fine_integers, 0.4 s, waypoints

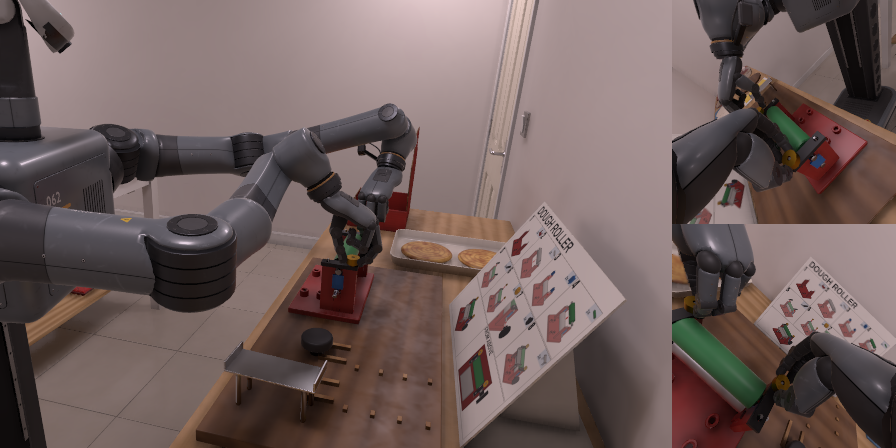R 583 102 155, 0 1 -100, 100 -7 0, 17, tips 13 29 123, 25 63 124, 6 63 124, -14 43 57. L 625 268 156, 0 0 -100, 42 91 0, 12, tips 11 -31 123, 25 -63 125, 6 -55 122, -14 -43 56. Camera 523 -720 509, 3 94 -33, 100 0 7
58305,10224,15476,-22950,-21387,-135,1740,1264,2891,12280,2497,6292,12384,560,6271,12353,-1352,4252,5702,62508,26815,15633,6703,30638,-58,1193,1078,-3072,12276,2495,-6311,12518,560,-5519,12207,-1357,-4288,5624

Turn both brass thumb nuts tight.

58259,10191,15488,-21260,-23100,-88,2571,1266,2354,12296,2559,6816,12397,560,6818,12356,-1335,4215,5722,62134,27190,17127,6479,30763,-19,2011,1189,-2668,12283,2560,-6870,12524,560,-6259,12253,-1344,-4273,5639
